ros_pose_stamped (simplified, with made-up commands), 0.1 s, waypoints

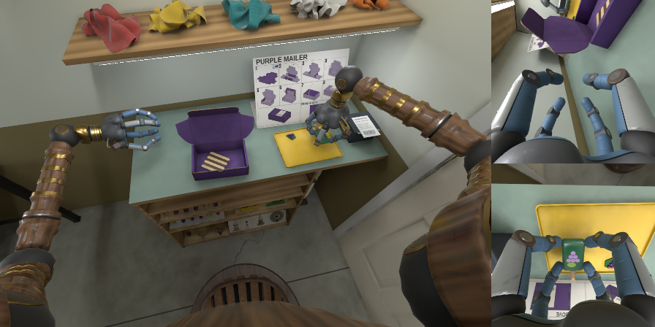R 666 -414 916, 1 0 -100, 64 77 1, 64, tips 0 -43 177, 42 1 178, 2 41 177, -41 -2 178. L 733 273 989, 30 -90 -32, -88 -13 -46, 58, tips 0 39 179, 39 0 179, 0 -38 179, -39 0 179. Base. Head -7 57. Camera 107 -10 1643, 53 -7 -84, -13 -99 0
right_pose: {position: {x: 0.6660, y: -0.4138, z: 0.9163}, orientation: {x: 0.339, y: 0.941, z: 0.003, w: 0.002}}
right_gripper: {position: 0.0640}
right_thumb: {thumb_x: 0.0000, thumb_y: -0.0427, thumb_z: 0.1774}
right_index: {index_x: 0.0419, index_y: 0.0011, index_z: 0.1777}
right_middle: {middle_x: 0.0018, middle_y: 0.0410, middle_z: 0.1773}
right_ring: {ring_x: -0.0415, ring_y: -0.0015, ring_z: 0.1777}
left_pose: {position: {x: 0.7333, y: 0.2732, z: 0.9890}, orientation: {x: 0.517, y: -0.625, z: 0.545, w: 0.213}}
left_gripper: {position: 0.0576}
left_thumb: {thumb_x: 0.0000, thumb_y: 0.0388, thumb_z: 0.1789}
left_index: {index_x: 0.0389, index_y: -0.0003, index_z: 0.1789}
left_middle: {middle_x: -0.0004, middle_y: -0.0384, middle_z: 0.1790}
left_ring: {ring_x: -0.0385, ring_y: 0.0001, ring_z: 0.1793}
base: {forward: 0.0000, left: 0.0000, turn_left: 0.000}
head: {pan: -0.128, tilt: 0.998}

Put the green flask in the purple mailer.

right_pose: {position: {x: 0.6243, y: -0.2672, z: 0.9563}, orientation: {x: 0.607, y: 0.794, z: 0.026, w: 0.022}}
right_gripper: {position: 0.0488}
right_thumb: {thumb_x: 0.0000, thumb_y: -0.0367, thumb_z: 0.1764}
right_index: {index_x: 0.0329, index_y: -0.0069, index_z: 0.1747}
right_middle: {middle_x: -0.0042, middle_y: 0.0341, middle_z: 0.1747}
right_ring: {ring_x: -0.0325, ring_y: 0.0055, ring_z: 0.1747}
left_pose: {position: {x: 0.7329, y: 0.2739, z: 0.9890}, orientation: {x: 0.517, y: -0.625, z: 0.545, w: 0.213}}
left_gripper: {position: 0.0580}
left_thumb: {thumb_x: 0.0000, thumb_y: 0.0390, thumb_z: 0.1789}
left_index: {index_x: 0.0391, index_y: -0.0003, index_z: 0.1790}
left_middle: {middle_x: -0.0004, middle_y: -0.0388, middle_z: 0.1792}
left_ring: {ring_x: -0.0385, ring_y: 0.0001, ring_z: 0.1795}
base: {forward: -0.0001, left: 0.0000, turn_left: 0.000}
head: {pan: -0.114, tilt: 0.998}
